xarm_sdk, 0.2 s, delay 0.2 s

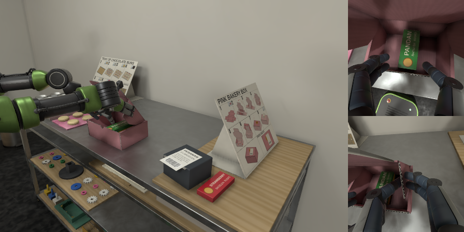R 618 -68 155, 77 31 -56, 35 -94 -4, 0, tips 0 -10 144, 12 4 144, -12 5 143. L 557 29 111, 57 23 -79, 25 -96 -9, 70, tips 0 44 145, 12 -42 146, -12 -43 147. Base. Camera 190 -832 463, 62 70 -35, 76 -65 2
right.set_servo_cartesian([617.6, -67.5, 155.4, -175.6, -56.1, 16.6])
right.set_gripper_position(0)
right.move_thumb(0.0, -10.1, 144.1)
right.move_index(11.5, 3.6, 143.7)
right.move_middle(-11.5, 5.0, 143.2)
left.set_servo_cartesian([556.9, 29.4, 111.2, -173.3, -37.5, 10.5])
left.set_gripper_position(470)
left.move_thumb(0.0, 44.0, 145.3)
left.move_index(11.5, -42.4, 146.3)
left.move_middle(-11.5, -43.0, 146.9)
base.move(0.0, 0.0, 0.0)

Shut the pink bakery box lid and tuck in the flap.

right.set_servo_cartesian([617.6, -67.7, 155.6, -176.0, -56.2, 17.1])
right.move_thumb(0.0, 8.6, 134.6)
right.move_index(11.5, -19.9, 128.6)
right.move_middle(-11.5, 0.0, 140.9)
left.set_servo_cartesian([544.2, 34.1, 117.3, -171.8, -41.2, 10.5])
left.set_gripper_position(395)
left.move_thumb(0.0, 35.0, 145.3)
left.move_index(11.5, -33.4, 146.3)
left.move_middle(-11.5, -35.0, 146.9)
base.move(0.1, -0.1, 0.0)
